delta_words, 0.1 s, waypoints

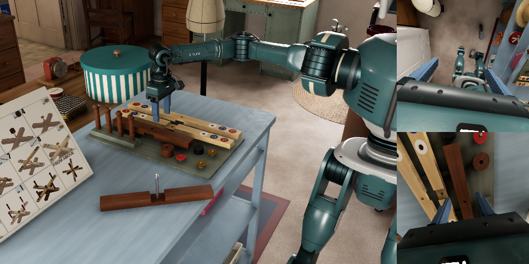R -110 638 1222, -1 100 0, -47 0 -88, 57. L 520 340 664, 0 100 0, -82 0 57, 110. Base. Camera 1604, 1 50 87, 100 -2 0

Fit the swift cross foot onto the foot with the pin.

R left 2 down 5 away 9 cw 1 L right 0 B500500500
